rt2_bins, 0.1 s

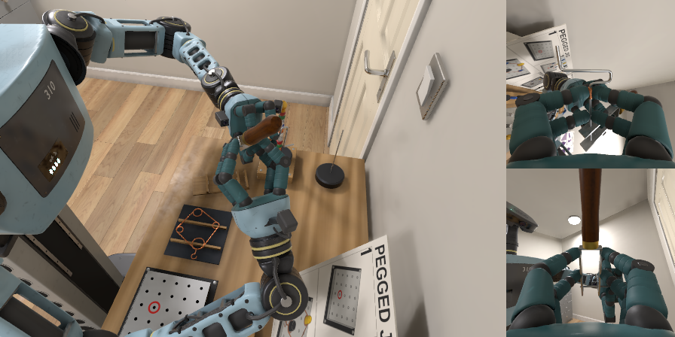R 448 -66 363, -26 75 61, 91 40 -10, 24, tips 19 -20 130, 19 20 130, -19 20 130, -19 -20 130. L 486 -31 326, 41 -90 11, 4 14 99, 0, tips 19 8 109, 19 -9 108, -19 -8 108, -19 8 108. Base. Camera 457 -400 699, 1 65 -76, 100 0 1

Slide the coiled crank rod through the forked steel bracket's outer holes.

0 128 128 128 128 128 128 233 128 128 128 128 128 128 128 128 128 128 128 128 127 128 128 128 128 128 254 128 128 128 128 128 128 128 128 128 128 128 128 128 128 128
